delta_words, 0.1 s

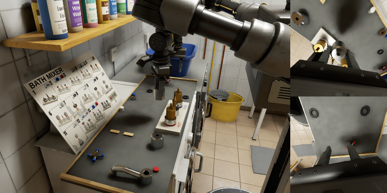R 160 436 1144, 0 100 0, -98 0 19, 50. L 57 405 817, 0 100 0, -20 0 98, 46. Base. Camera 1407, 0 47 88, 100 1 0

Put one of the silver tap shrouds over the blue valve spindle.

R down 2 tipaway 0 L right 30 up 39 away 24 tipaway 0 close 8 B500500500
